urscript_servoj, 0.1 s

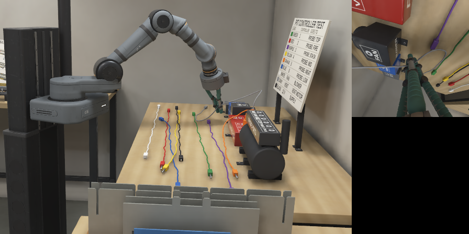R joints -35 -2 39 91 21 35 22, 560 458 914, 14 42 -89, -28 -85 -45, 6. Torso joints 725. Base. Camera 1033 -1457 1347, -33 92 -23, 94 34 3
servoj([-0.6031, -0.0344, 0.6846, 1.5940, 0.3662, 0.6194, 0.3902])
rq_move(244)
set_torso([0.725])
set_base([0.000, 0.000, 0.0000])

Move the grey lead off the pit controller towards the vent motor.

servoj([-0.7098, 0.0154, 0.6969, 1.6004, 0.3060, 0.5289, 0.6405])
rq_move(240)
set_base([0.000, 0.000, 0.0002])
